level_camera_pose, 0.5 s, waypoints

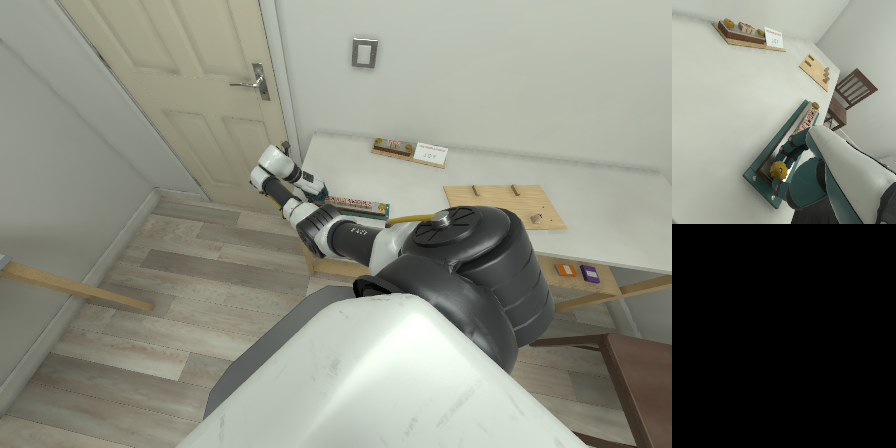R -77 669 528, 0 100 0, 100 0 2, 20, tips 13 29 124, 24 65 125, 6 63 124, -10 42 56, -22 42 51. Base. Head -43 58. Camera 708, 0 85 52, 100 0 0
R481667382500600500600500502020t500500500i500500500m500500500r500500500l500500500 B500500500 E500500

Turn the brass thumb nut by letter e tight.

R481667382500600500598500479005t505514496i499493498m500494498l501500500
